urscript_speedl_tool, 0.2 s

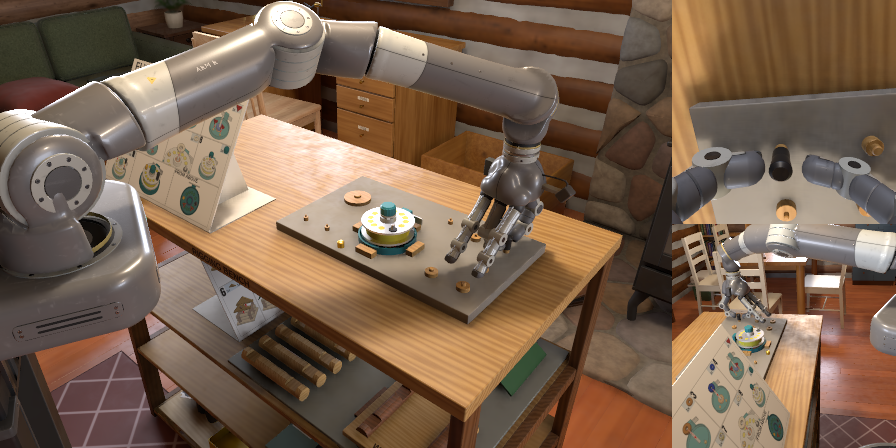R 303 589 900, 0 100 0, -76 0 -65, 27, tips 0 -27 158, 30 124 157, 0 24 160, -30 122 159. Base. Camera 629, -1 51 86, 100 2 0

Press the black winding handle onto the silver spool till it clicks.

speedl(in_tool([0.000, 0.000, 0.000, 0.00, 0.00, 0.00]), a=5)
rq_move(225)
set_thumb([0.000, 0.005, 0.000])
set_index([0.000, 0.000, 0.000])
set_middle([0.000, -0.007, 0.000])
set_ring([0.000, 0.000, 0.000])
set_base([0.000, 0.000, 0.00])
